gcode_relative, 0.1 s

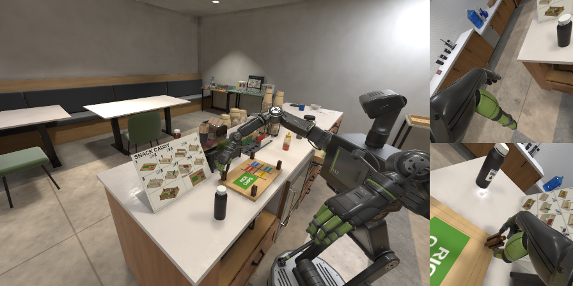R 573 -310 276, 4 0 -100, 73 68 3, 22, tips 15 21 124, 15 73 126, 6 44 74, -10 40 65, -21 39 60. L 419 288 503, 0 1 -100, -100 1 0, 96, tips 15 12 123, 21 -106 124, 4 -106 125, -13 -107 122, -28 -104 102. Base. Camera 781 562 888, -15 -89 -43, -99 15 4

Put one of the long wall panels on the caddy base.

T1 G91 G1 X0.5 Y0.1 Z8.2 A0.0 B0.0 C0.0 S22.4
T1 M100 (ring) 0.0 -0.4 0.9
